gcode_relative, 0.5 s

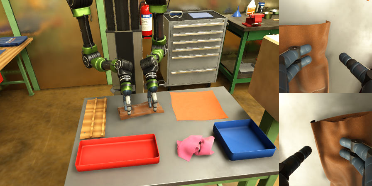R 479 55 891, 30 5 -95, -94 -18 -31, 50, tips 0 -34 145, 12 33 146, -12 33 147. L 450 189 890, 31 5 -95, 93 18 31, 50, tips 0 34 146, 12 -33 147, -12 -33 147. Base. Camera 1353 162 1560, -84 -4 -54, -3 100 -4

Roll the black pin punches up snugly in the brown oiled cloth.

T1 G91 G1 X0.0 Y0.0 Z0.0 A0.0 B0.0 C0.0 S51.6
T2 G91 G1 X0.0 Y0.0 Z0.0 A0.0 B0.0 C0.0 S51.0
